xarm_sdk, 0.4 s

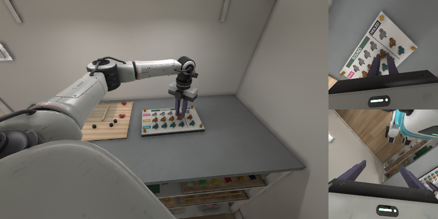R 292 -231 383, 0 0 -100, 0 100 0, 128. L 552 333 53, 0 0 -100, 13 -99 0, 23. Base. Head 43 39. Camera 133 58 486, 57 53 -63, 68 -73 0
right.set_servo_cartesian([292.5, -231.4, 383.0, 180.0, 0.0, 179.9])
right.set_gripper_position(850)
left.set_servo_cartesian([551.6, 333.2, 52.6, -179.9, 0.3, 7.7])
left.set_gripper_position(153)
base.move(0.0, 0.0, 0.0)
head.move(43.0, 39.0)

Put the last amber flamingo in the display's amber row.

left.set_servo_cartesian([550.8, 334.0, 41.2, -179.9, 0.3, 8.7])
left.set_gripper_position(0)
base.move(-0.1, 0.0, 0.0)
